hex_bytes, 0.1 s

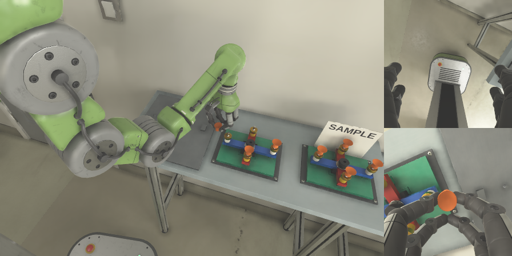R 101 616 581, -1 100 0, -77 -1 63, 10, tips 18 -14 147, 18 12 146, -18 5 146, -18 -7 146. L -432 552 646, 0 100 0, 100 0 2, 126, tips 18 74 147, 18 -74 147, -18 -74 147, -18 74 147. Base. Camera 721, 0 74 67, 100 0 0

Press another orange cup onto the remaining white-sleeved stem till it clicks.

7D17A1823800800800FFF800800800800800800800800800800800800800805800800800800000800800800800800800800800800800800800800800800
